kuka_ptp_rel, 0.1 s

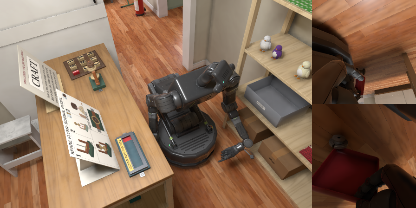R joints -24 -1 13 76 35 22 -132, 104 -410 212, 38 -88 -28, 49 45 -74, 0, tips 15 39 124, 25 50 125, 7 52 124, -10 43 55, -22 42 51. L joints 22 12 -4 65 78 -83 80, 383 91 289, 12 -98 17, 31 20 93, 52, tips 15 -1 125, 15 -92 126, 6 -44 74, -10 -41 66, -21 -39 59. Torso joints 23. Base. Camera 951 -572 1852, -62 22 -75, 42 91 -8

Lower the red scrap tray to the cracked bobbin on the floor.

R: PTP_REL {A1 -0.04, A2 -0.08, A3 0.17, A4 0.21, A5 0.02, A6 -0.49, A7 -0.12}
L: PTP_REL {A1 0.00, A2 -0.01, A3 0.00, A4 -0.06, A5 0.00, A6 0.01, A7 -0.04}
L: GRIP(52.3)
